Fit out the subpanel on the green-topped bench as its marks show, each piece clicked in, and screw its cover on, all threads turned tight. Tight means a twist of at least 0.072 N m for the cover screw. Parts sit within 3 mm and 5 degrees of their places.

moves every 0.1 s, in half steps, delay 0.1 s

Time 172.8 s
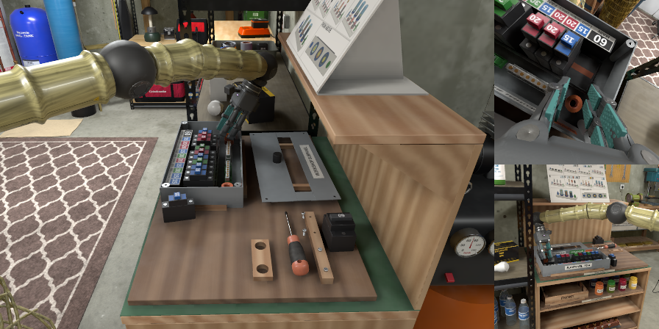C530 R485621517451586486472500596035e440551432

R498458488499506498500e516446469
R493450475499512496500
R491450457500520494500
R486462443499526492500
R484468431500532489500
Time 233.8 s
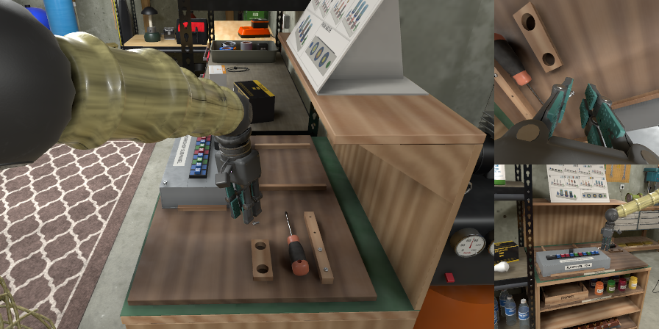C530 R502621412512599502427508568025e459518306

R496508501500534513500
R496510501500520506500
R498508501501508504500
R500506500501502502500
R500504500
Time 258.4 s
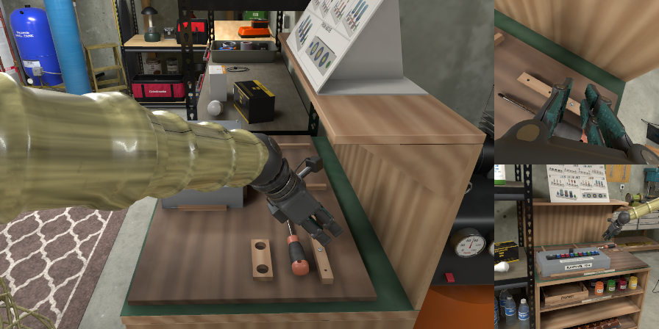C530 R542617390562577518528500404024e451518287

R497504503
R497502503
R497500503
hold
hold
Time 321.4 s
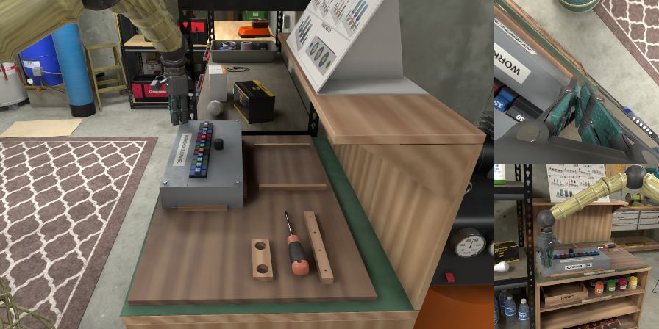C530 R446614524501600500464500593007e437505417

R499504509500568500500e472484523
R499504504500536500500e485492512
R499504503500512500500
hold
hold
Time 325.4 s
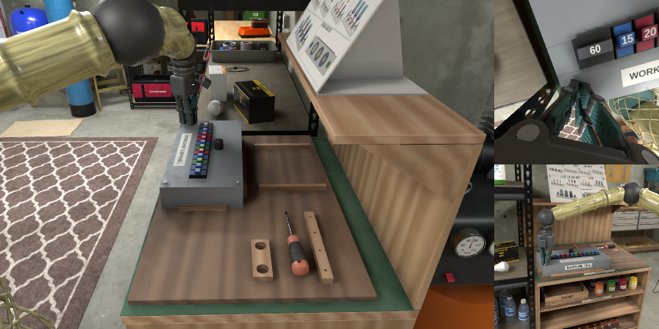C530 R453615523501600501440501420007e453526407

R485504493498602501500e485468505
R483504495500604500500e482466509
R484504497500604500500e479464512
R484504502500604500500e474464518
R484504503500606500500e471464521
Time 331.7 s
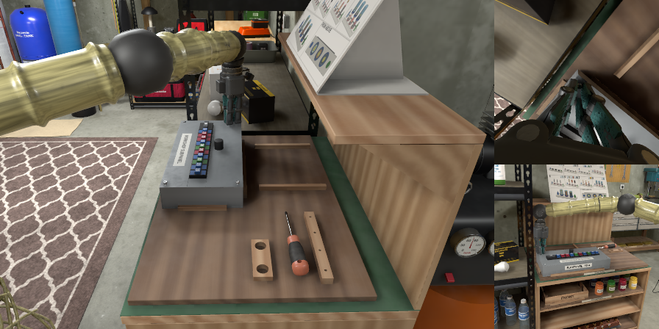C530 R490614525500600501541501409008e454542411

R501500502500504500500
R499502504500528500500e499504503
R499502509500556500500
R498502513500580500500e479468524
R501502515500600500500e473460533
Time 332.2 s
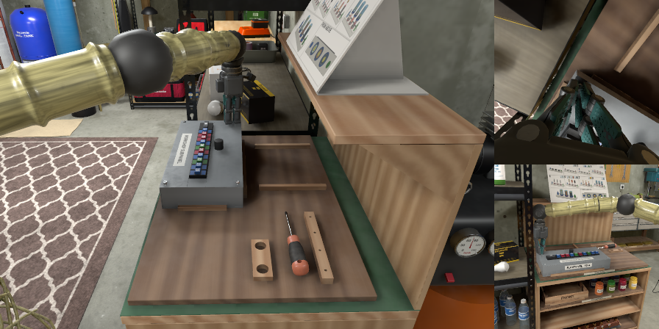C530 R489614526500600500521500402007e453542412

R503502516497608499500e475478530
R507502514497608499500e480494526
R511502513500608500500e483496523
R512502511502608499500e488498521
R513502508499608498500e487498517
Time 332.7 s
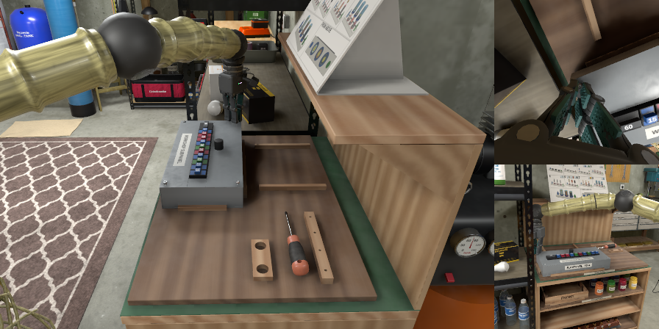C530 R490614530499600500431500427007e447536420

R517502505499610498500e488500519
R518502502499610498500e488498513
R516502498499610498500e490496514
R518502496499610498500e491494512
R516502492498608501500e492494507
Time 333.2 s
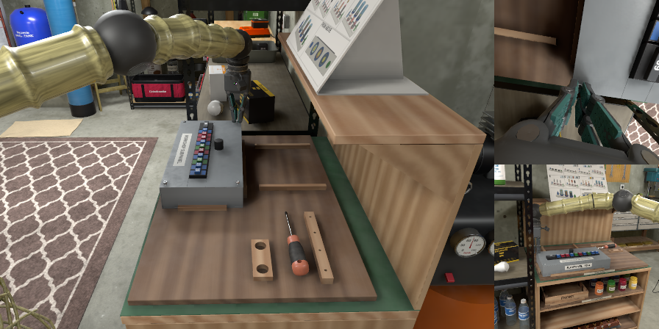C530 R494614531500600500402500520007e444536424

R513502489498610501500e494490502
R511502488497608499500e495486498
R510502486497606499500e496486499
R505502485498604501500e496482495
R503502484498604501500e495478493
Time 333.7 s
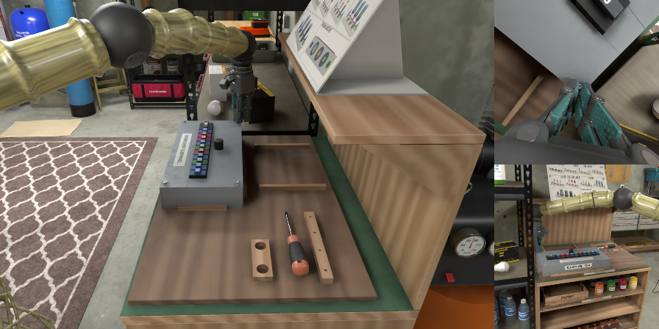C530 R497614528500600500465500593007e443532424

R500502483498604501500e494474496
R497502484498606501500e492472494
R495502485498604501500e489472500
R491502486498604501500e487472500
R490502489498604501500e484470502
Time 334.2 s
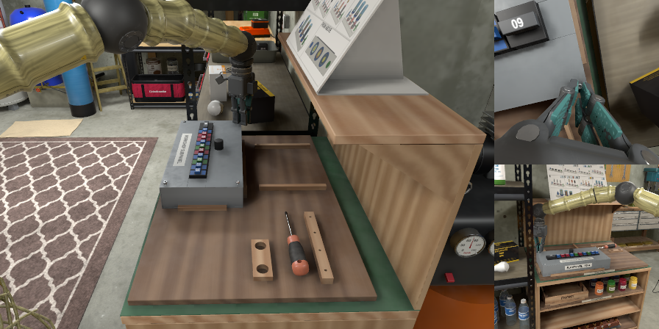C530 R497614525500600500557500582007e441525423

R488502491498606501500e481472507
R487502494498608501500e474470516
R486502496500602500500e471470521
R489502498500586500500
R493502498500560500500
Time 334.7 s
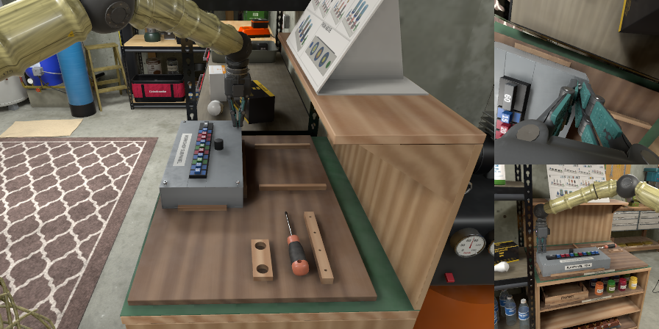C530 R493614523500600500600500500007e435516426

R497502499500528500500
R501502497500508500500
hold
hold
R501502497500502500510
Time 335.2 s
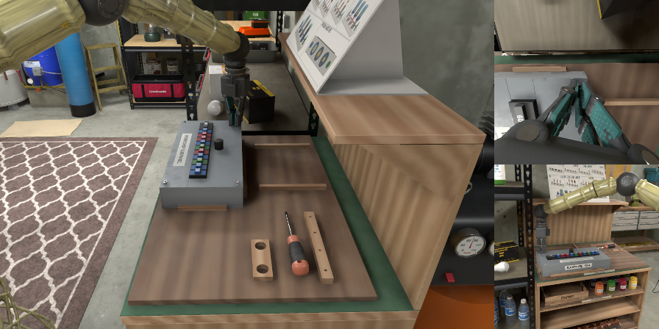C530 R492614523500600500596500473007e433514427

R501502497500502500508
hold
R500504500
R501504502500488500500
R503500501500462500500
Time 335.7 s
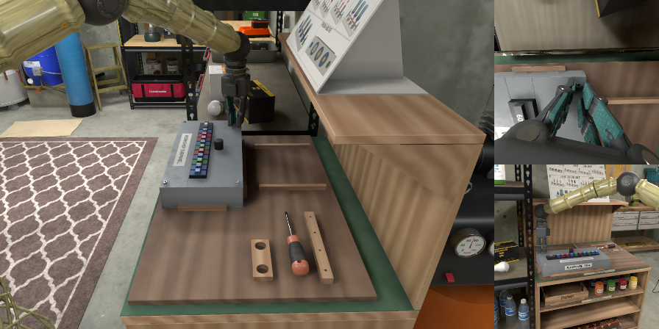C530 R493614522500600500596500473015e433514427

R507498502500436500500
R512498504500412500500e531528480
R512498504501398502500e539538478
R515500505501394502500e529536486
R513500508500394500500e519532493
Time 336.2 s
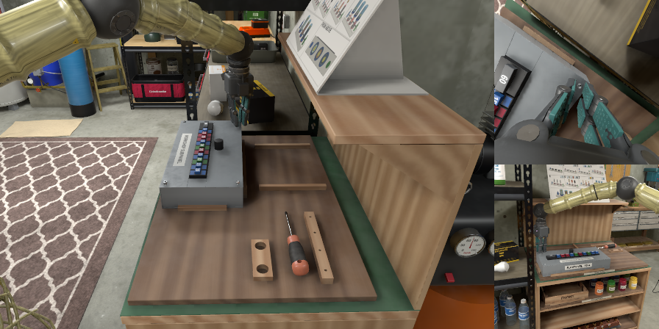C530 R495614523499600500590500544015e438519424

R508500512500396500500e512532498
R507500513500396500500e511532500
R505500513500396500500e509530501
R503500514500396500500e506528504
R499500515500396500500e504528505
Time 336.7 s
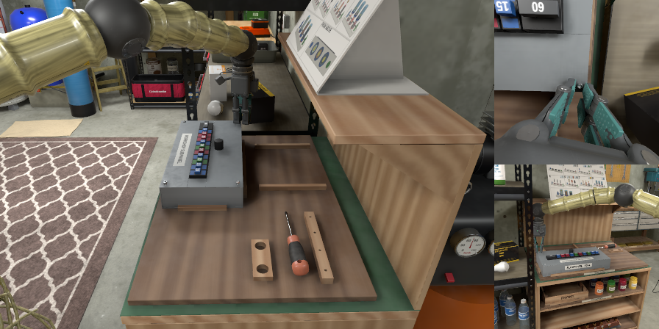C530 R498614526500600500514500599015e442528423

R495500517502398499500
R495500515502396499500
R491500512500394500500
R489500510500392500500e505516502
R486498509500392500500e507512495
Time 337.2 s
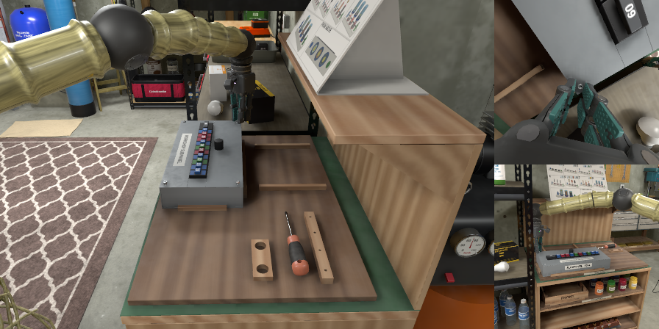C530 R496614530500600500426500567015e443533425

R485500505500392500500e509510495
R484500503500392500500e509508490
R484500502501392502500
R484500497501390502500
R485498493500392500500
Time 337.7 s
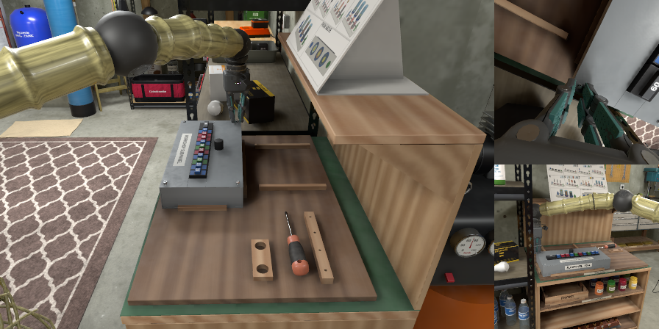C530 R492614531500600500404500472015e445536423

R486498490500392500500e517504477
R490500489500392500500
R492504488501392502500
R495504487501392502500
R497502484501390502500e518512474
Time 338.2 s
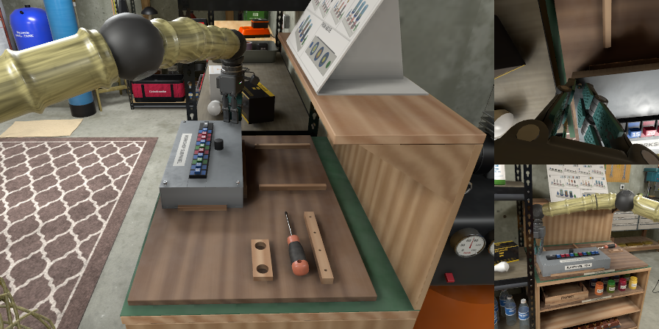C530 R490614528500600500473500404015e449536417

R499502485500404500500e517514477
R502502489500422500484
R500502494500450500500
R499502498
hold
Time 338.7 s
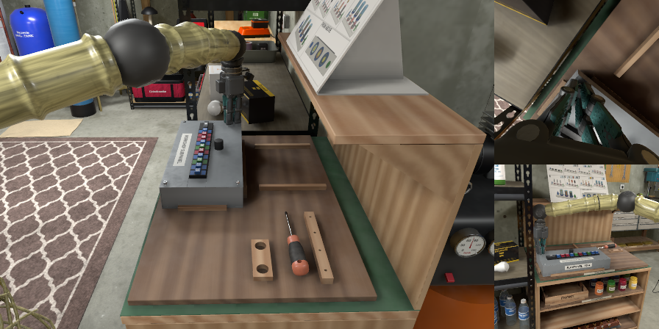C530 R490614525500600500541500409008e453538412

hold
R499502503500520500500
R496502508500546500500
R498502511500574500500
R499502515500596500500
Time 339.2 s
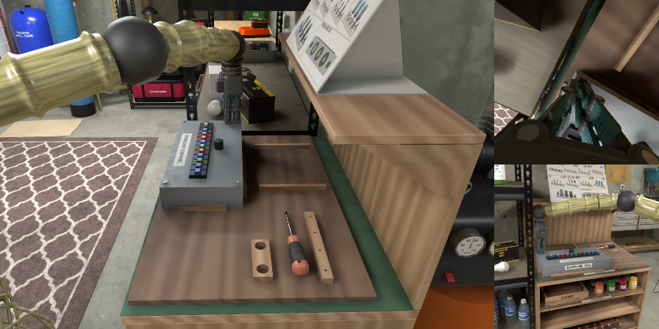C530 R489614526500600500519500402007e452537413

R502502516500606500500
R505502515500610500500
R509502514500608500500e485500522
R510502511500610500500e488504519
R514502510500610500500e486502520
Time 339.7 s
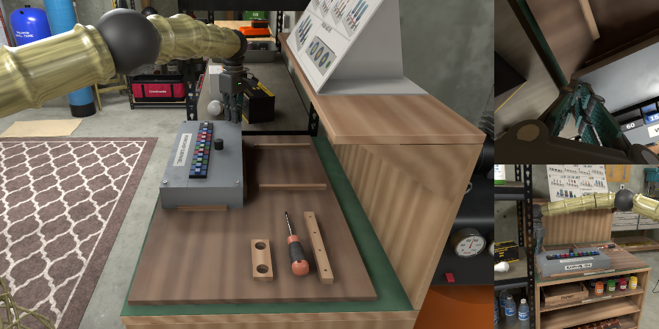C530 R490614530500600500429500430007e447535420

R515502505499610498500e485498518
R516502503499610498500e488498515
R516502498500608500500e492498513
R516502497500610500500e493496509
R514502493497608499500e491494505
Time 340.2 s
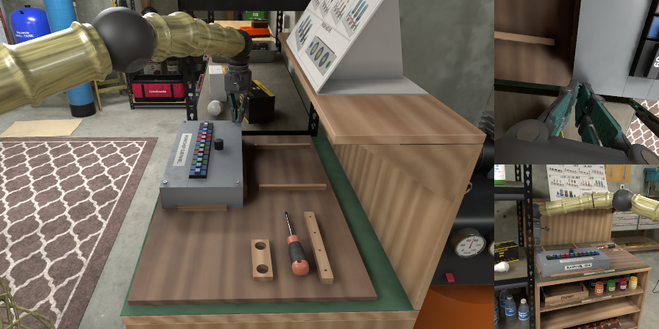C530 R494614531500600500403500524007e443535424

R514502491497608499500
R511502488497610499500
R508502487498610501500
R505502485498608501500e497482497
R503502484497606499500e497480492
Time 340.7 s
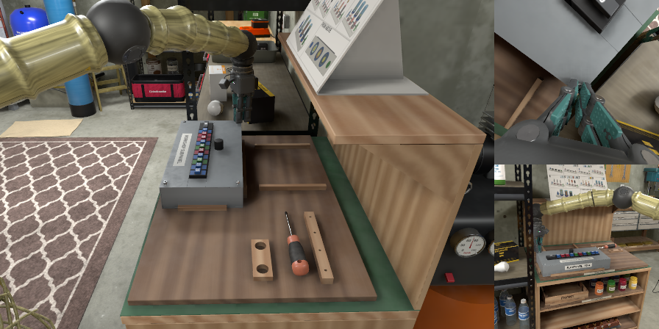C530 R497614528500600500470499595008e442531425

R498502484497604499500
R497502484498604501500
R493502486498604501500
R491502486498604501500e486470503
R488504489498608501500e484472503
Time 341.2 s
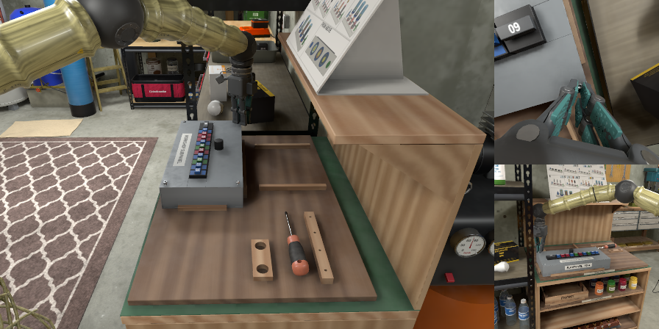C530 R497614524500600501562500578007e440524424

R487504492498608501500e479472507
R485504495498608501500e477474512
R486504496498602501500e466472523
R487504498498586501500e468478522
R492504501498562501500
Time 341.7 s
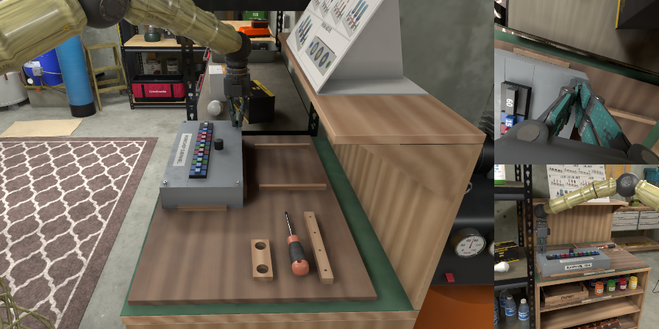C530 R493614523500600500600500493008e434515427

R496504499500532500500
hold
hold
R502504499498500501510
R502504499498498501508
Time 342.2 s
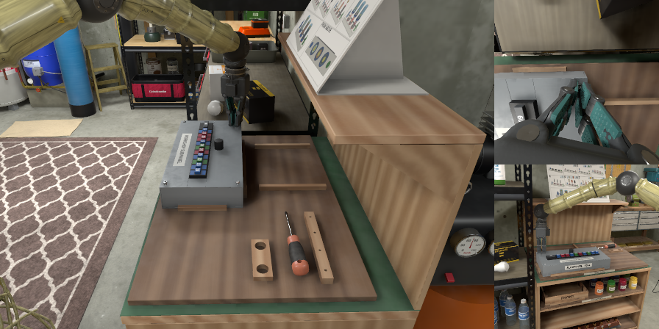C530 R492614523500600500596500472008e431513429

hold
hold
R500504500500498500500
R502502499500478500500
R506500498500450500500
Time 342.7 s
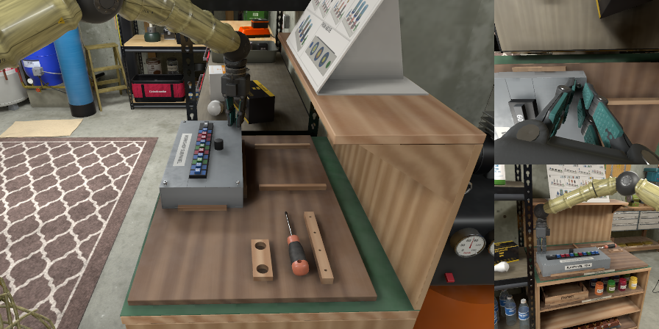C530 R492614523500600500597500474015e431513429

R509498501500420500500e530520483
R514498504500400500500e540532475
R515500505501392502500
R513500508501392502500
R510500511500392500500
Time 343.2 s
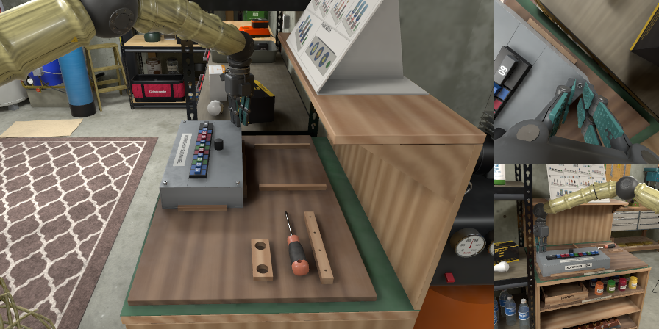C530 R496614523500600500585500553016e437519425

R509498514500394500500e516534497
R507500513500396500500e516534497
R505500513502396499500e513528500
R502500516502396499500e506526506
R498498518500394500500e502526506
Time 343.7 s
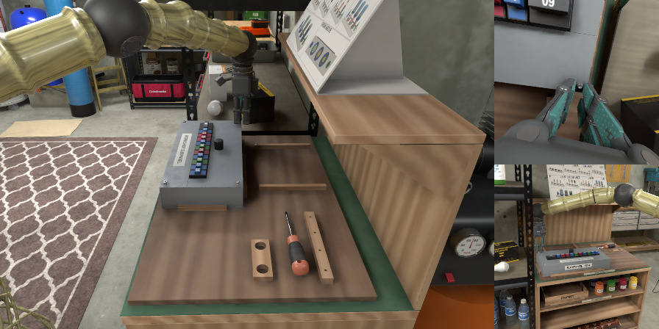C530 R498614527500600500502500600016e441528424

R493502515500394500500e504524505
R490502514500392500500e504520501
R489500510500390500500
R486498509500390500500
R486498507500390500500
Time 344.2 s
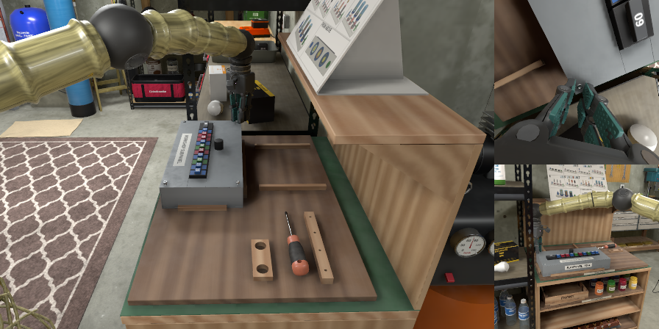C530 R496614530500600500417500556016e442533425

R485500505500392500500e509508488
R484500502501392502500
R484500497501392502500
R485500495501392502500
R485500493500392500500e517506477
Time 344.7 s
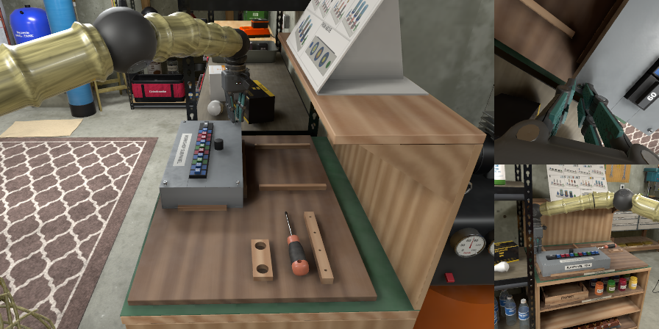C530 R492614531500600500409500458016e445534423

R488502489500392500500
R493502486501392502500
R495502485501392502500
R495504485500392500500e520512472
R497504486500400500500
